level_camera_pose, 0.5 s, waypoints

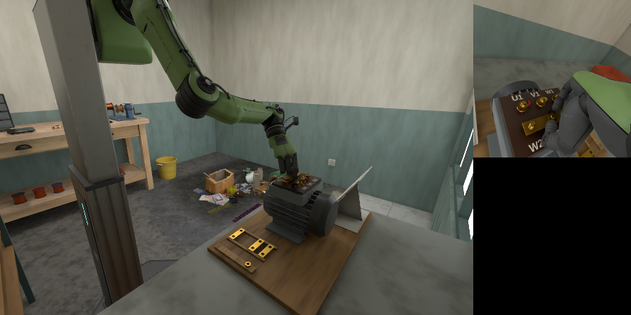R 172 280 630, 20 97 -10, 2 -10 -99, 9, tips 17 30 106, 18 64 108, 6 43 73, -10 40 65. Base. Camera 469, 0 32 95, 100 1 0
R543570407520597490502490401009t500500500i500500500m500500500r500500500 B500500500

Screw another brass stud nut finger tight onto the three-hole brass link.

R543569407509599490590488457004t501505501i501495500m500500501r500500501
